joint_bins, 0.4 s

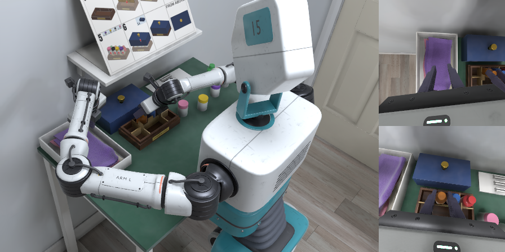R joints 69 26 -79 103 -143 87 -104, 569 -84 86, 58 -3 -81, -5 -100 0, 36. L joints 87 34 -83 85 78 -79 -122, 602 150 141, 30 -12 -95, 10 -98 15, 37. Torso joints 327. Base. Camera -263 754 1194, 41 -58 -70, -76 -64 8

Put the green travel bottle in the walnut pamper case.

134 129 132 136 135 137 129 77 128 128 128 128 128 128 128 74 128 128 128 128
